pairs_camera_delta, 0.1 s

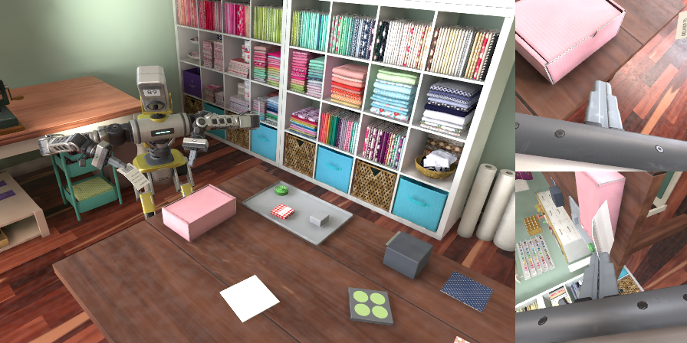R -568 -22 1568, 87 49 9, -46 73 50, 0. L -306 -37 1714, -14 92 -38, -99 -9 13, 0. Base. Camera 962, 2 -87 -49

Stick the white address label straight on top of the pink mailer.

R: position x=+0 y=+0 z=+0 grip=+1 | L: position x=+0 y=+0 z=+0 grip=+1 | base forward=-2 left=+0 turn_left=-1.9
